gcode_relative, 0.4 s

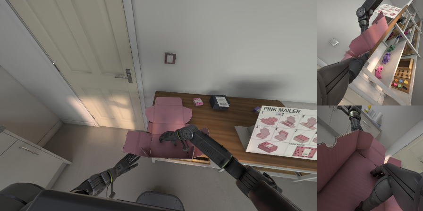R 429 -11 873, 1 4 -100, 12 99 4, 81, tips 13 -10 103, 18 89 104, 3 90 106, -11 90 102, -24 88 85. L 276 198 822, 29 -21 -93, -76 54 -36, 23, tips 47 -87 63, 22 -118 85, 4 -127 87, -15 -122 82, -33 -104 71. Base. Head 7 46. Camera 128 10 1539, 68 9 -72, 13 -99 0

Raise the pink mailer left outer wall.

T1 G91 G1 X0.1 Y0.4 Z0.0 A0.0 B0.0 C0.0 S72.2
T2 G91 G1 X21.5 Y2.3 Z46.1 A9.0 B12.6 C-3.0 S23.7
T2 M100 (middle) 1.0 -0.6 -0.2
